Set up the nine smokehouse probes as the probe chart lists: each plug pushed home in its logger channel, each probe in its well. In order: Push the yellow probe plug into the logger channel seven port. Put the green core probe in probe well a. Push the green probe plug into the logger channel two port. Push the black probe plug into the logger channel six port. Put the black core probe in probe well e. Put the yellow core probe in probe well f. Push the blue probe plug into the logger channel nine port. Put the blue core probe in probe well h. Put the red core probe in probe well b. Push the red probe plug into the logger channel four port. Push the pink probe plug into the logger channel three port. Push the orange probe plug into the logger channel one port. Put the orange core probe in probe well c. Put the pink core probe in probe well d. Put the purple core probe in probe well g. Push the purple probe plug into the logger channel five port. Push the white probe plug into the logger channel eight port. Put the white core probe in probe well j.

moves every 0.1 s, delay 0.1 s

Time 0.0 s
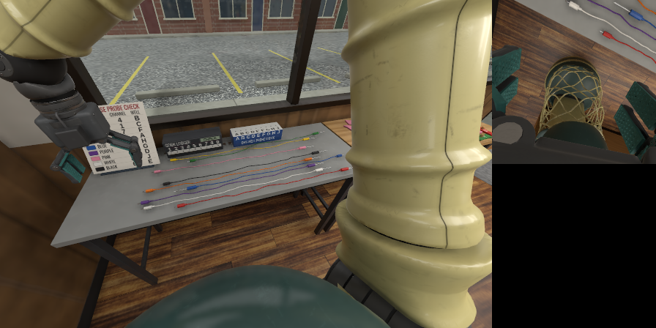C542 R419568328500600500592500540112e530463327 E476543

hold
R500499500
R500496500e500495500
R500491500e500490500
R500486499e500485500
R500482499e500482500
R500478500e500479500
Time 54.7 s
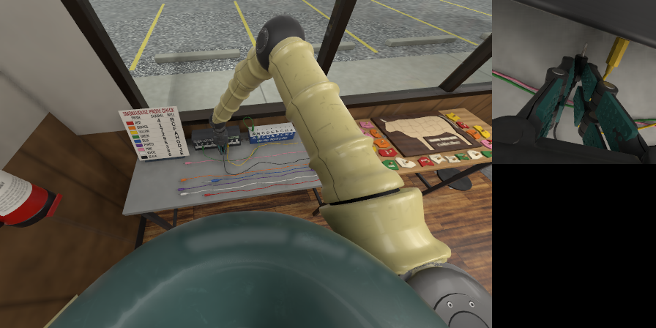C554 R467694420500600500599500514012e522541370 E494555

R499499510500500500500
R499500507
R499500506
hold
hold
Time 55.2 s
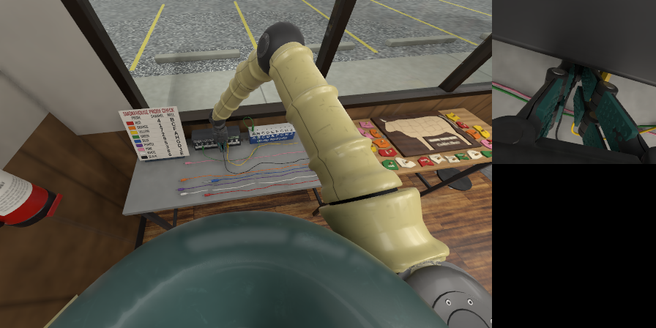C554 R466694424500600500599500514012e523543371 E494555

hold
hold
R498500503
R498500506
R498500509e505507503
R498500510
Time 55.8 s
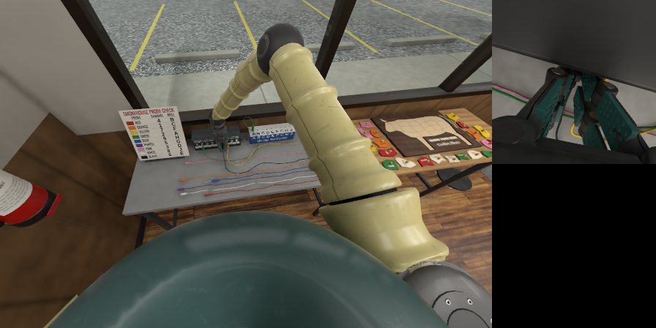C554 R466694425501600499599499514012e523545372 E494555

hold
hold
R499501503
R499501501501500501510
R499500501501500501507
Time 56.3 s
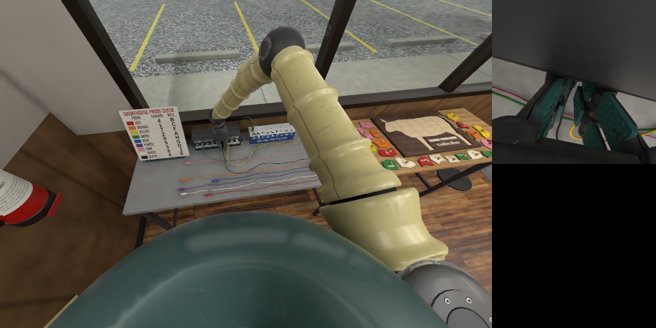C554 R466694426500600500599500514013e524545372 E494555

hold
R500500499
hold
hold
hold
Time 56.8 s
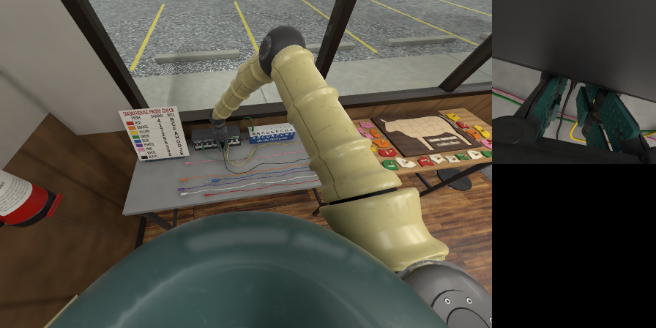C554 R466694426500600500599500514019e524545372 E494555

R501477494500501499500
R504455488500504499500
R511447483500508500500
R520455478499512500500
R531464478499514500500e519453485
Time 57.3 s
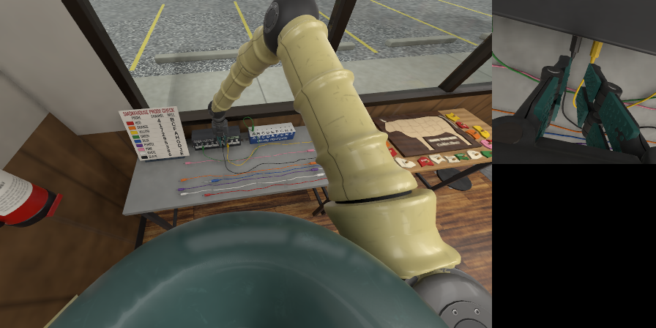C554 R471675419500600501600500503019e526524367 E494555

R539472476499515500500e522458486
R544479475499515500500e523463486
R547483477499515500500e523468487
R550488483499515500500e525475490
R553491491499514499500e527480492
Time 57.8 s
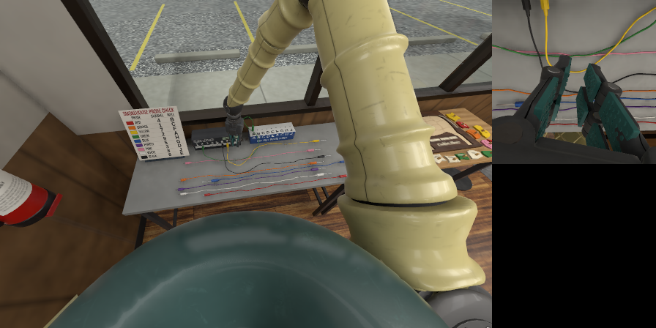C554 R494664407499600501597501476019e538505359 E494555

R554495499499514499500e529487496
R555498505499515500500
R554500508500515500500
R554500508500514499500
R554500507500514499500
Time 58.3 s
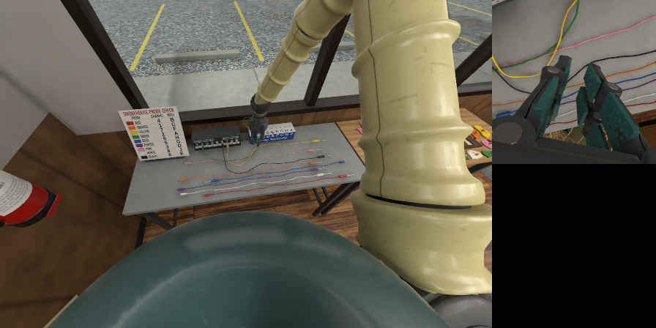C554 R523663408500600500587500451019e554500357 E494555

R554502506500514500500e534500499
R554504505500515500500e534503500
R554506503500515499500e530503499
R553507501500514499500e528504499
R553508500500514500500e528505499
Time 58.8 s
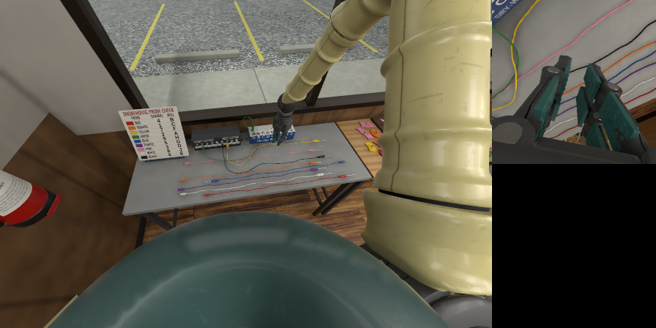C554 R552665410500600500571500429019e572501356 E494555

R553508500500514500500e528506499
R554509500500514499500e529507498
R554509500500515499500e529508497
R553509500500515500540
R553508500500514500540
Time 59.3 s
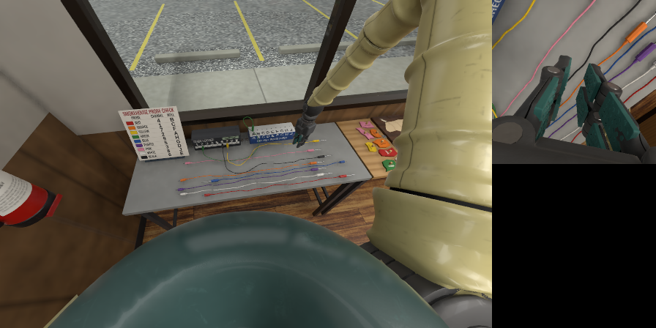C554 R582670410499600500549500413020e589505354 E494555

R553508500500514499540
R553510500500514499534
R551514500500515499500
R547523500500515500500e527523501
R539531500500514500500e524529505
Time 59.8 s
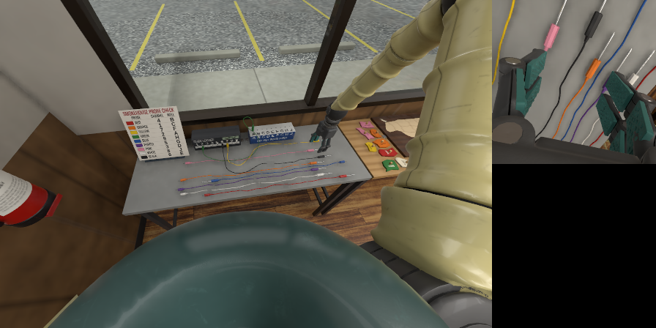C554 R610677409499600500523500403071e605513353 E494555

R523536500500510499500e512531510
R508534500500506499500e501528513
R499521499501503499500
hold
hold
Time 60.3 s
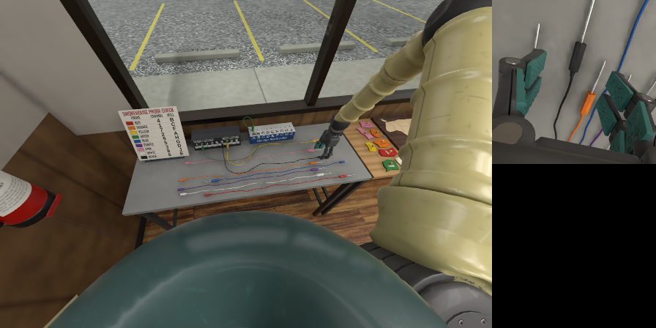C554 R616691409500600500512500401071e608525357 E494555

hold
hold
hold
hold
R498499500
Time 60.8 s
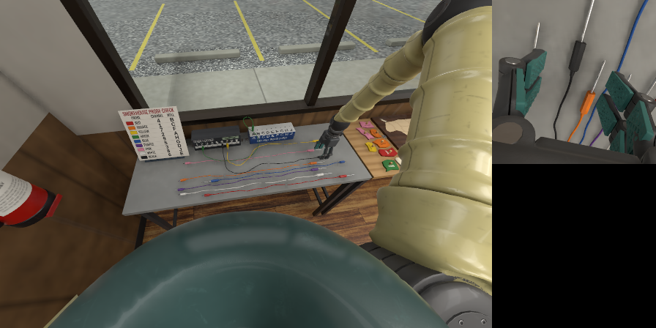C554 R616691409500600500513500401072e607525357 E494555

hold
hold
hold
R502508502500500500460
R504516504500501500460
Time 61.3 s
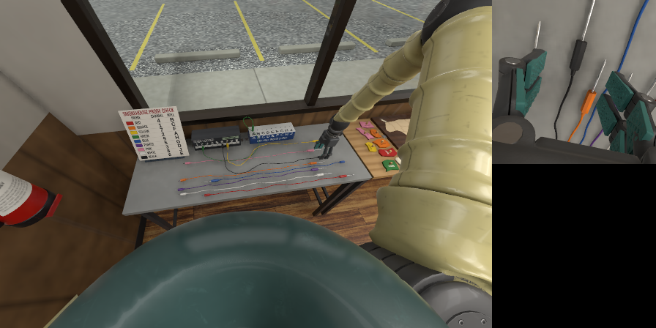C554 R616692410500600500513500401071e607526358 E494555

R503520503500501500460
R501519501500500500467
R500514500
R499509499
R499505500
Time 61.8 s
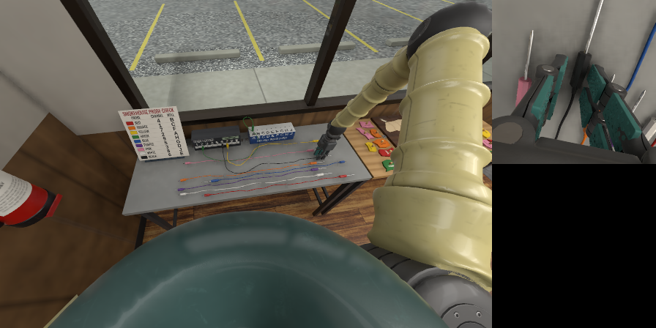C554 R617701411500600500512500401027e608534360 E494555

R500505499
hold
R500503500500500500490
R500503500500500500490
R500503500500500501490
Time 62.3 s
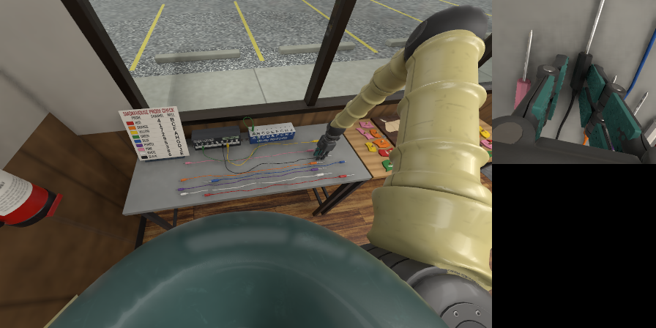C554 R617701411501600500512500401017e608535361 E494555

R500503499500500501483
hold
hold
hold
hold
R495484499502500505500
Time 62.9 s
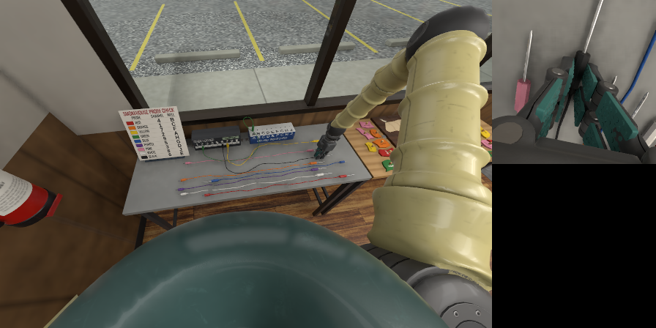C554 R617701411500600500512500401012e608535361 E494555

R490466499504499512500
R487461500506499519500e564485456
R485467500508499523500e570498451
R480472503510500526500e570512450
R475473506511501527500e566521450
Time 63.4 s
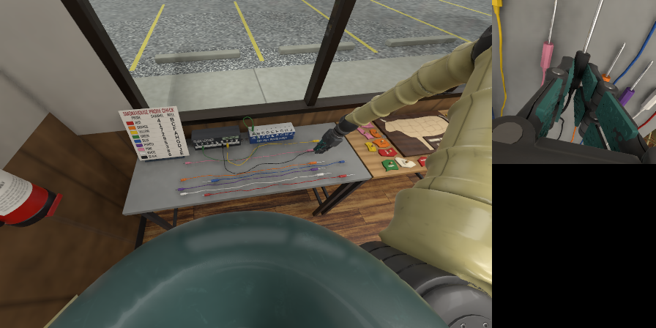C554 R609685411468594512510516402012e637530340 E494555

R473474506512503527500e559529452
R471476505513505527500e552537456
R470478505513507527500e548545457
R470479506512508527500e545554456
R471480507512509527500e538557459
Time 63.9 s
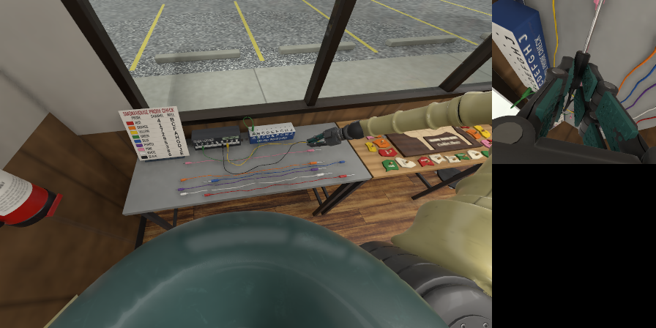C554 R593674415432565535488537408012e662549317 E494555

R472481506512510526500e526552470
R473481506511511525500e516542480
R473481506509512524500e510536487
R472482506508513523500e503529497
R471482506507513523500e496521508
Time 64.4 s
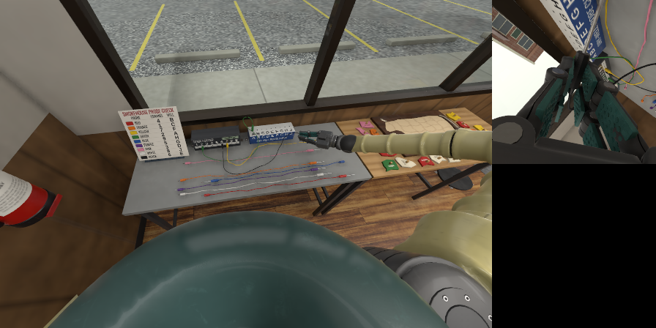C554 R578665418422524558453540421012e668569309 E494555

R470483506507514523500e493521512
R471483507505516524500e492524513
R472483506503517524500
R472483506501518524500
R471483506499518524500
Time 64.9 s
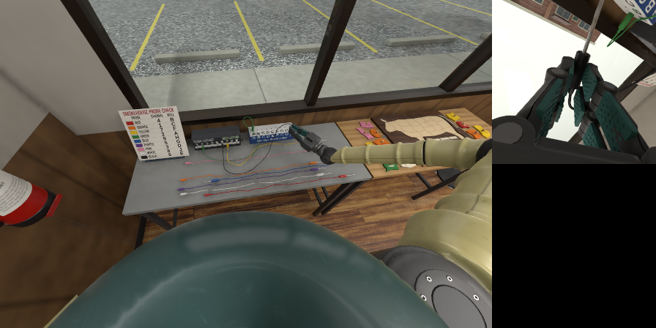C554 R563656422440488579421517442012e664581317 E494555

R470483507495517523500
R470484507492517520500
R471484509489517515500
R472486511488518506500
R472487515489518493500e479497526
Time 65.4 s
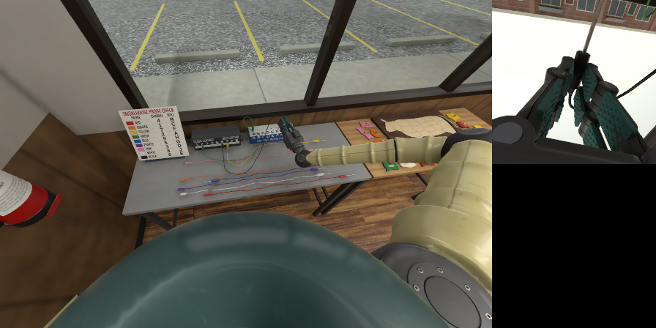C554 R549648427472487595406485470012e654587330 E494555

R475490519491515485500e477494527
R482493525494509488500e477493525
R489497525497504493500e483495518
R496499514e491497509
R499499503e498499502
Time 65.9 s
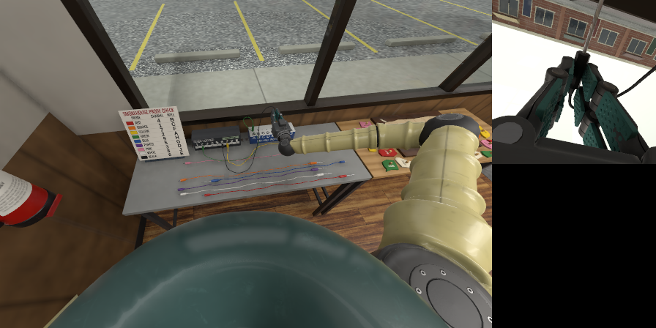C554 R541645438486500599401500486012e645584340 E494555

R500498499500500500500
R499499499
hold
hold
hold
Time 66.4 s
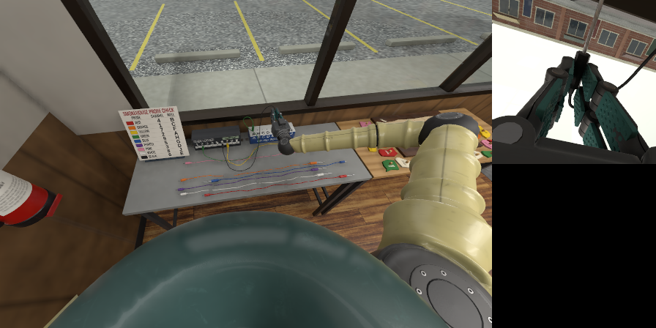C554 R541645438486500599401500486012e645584340 E494555

R503498513
R506498528
R505502539
R504510539
R503525525
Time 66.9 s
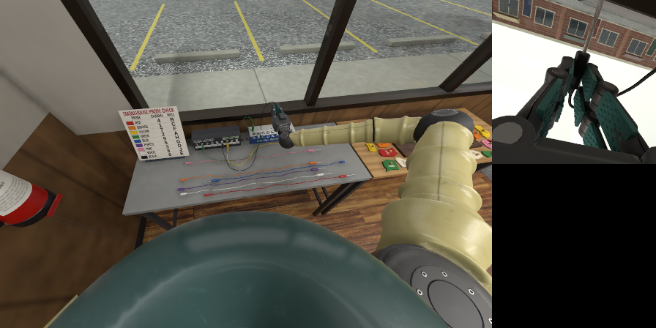C554 R544646453486500599401500486012e641584344 E494555

R501538507e489522506
R500540496
R500534495
R499522497
R499511499
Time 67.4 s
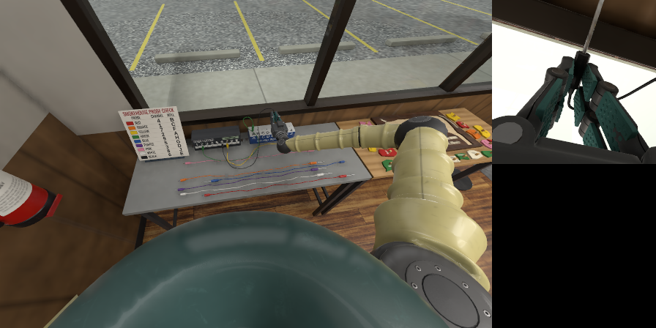C554 R544664454485500599401500485012e636593347 E494555

R500506499
R500505499
R500506499
R499505500
R499504500
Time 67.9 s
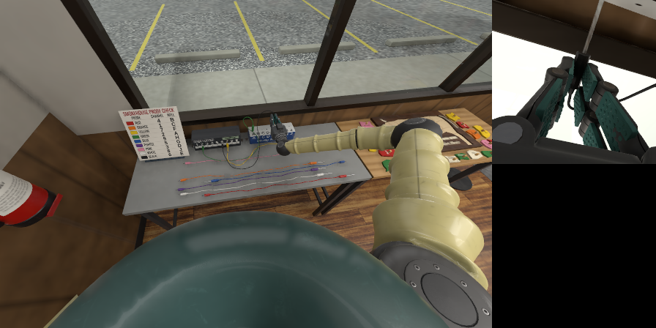C554 R544667454486500599401500486012e635595347 E494555

R499501500
hold
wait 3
R500499500
hold
hold
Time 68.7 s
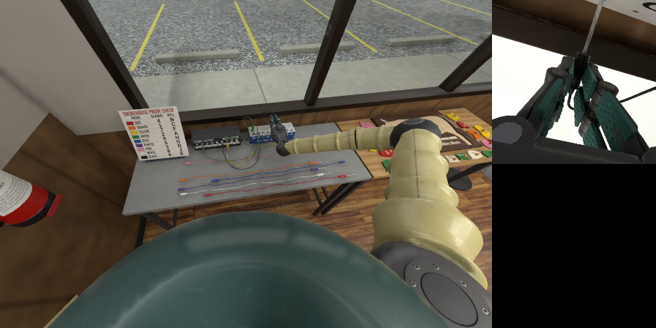C554 R544667454485500599401500485012e635595347 E494555

R499510499
R499521499
R500526500
R500526500
R500524500
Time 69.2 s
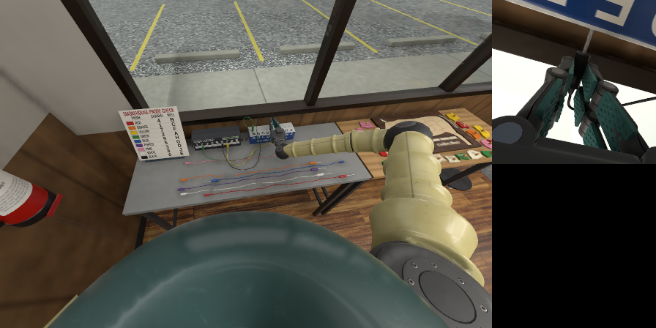C554 R544676454485499599401500485013e632600349 E494555

R500519500
R500511500
hold
hold
R500502500
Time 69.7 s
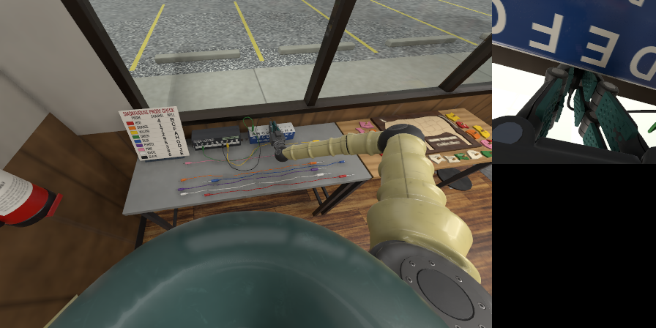C554 R544679454486499599401500486012e631602349 E494555

R500500500498500499510
R500500500498500500507
R500499500499500500500
hold
hold
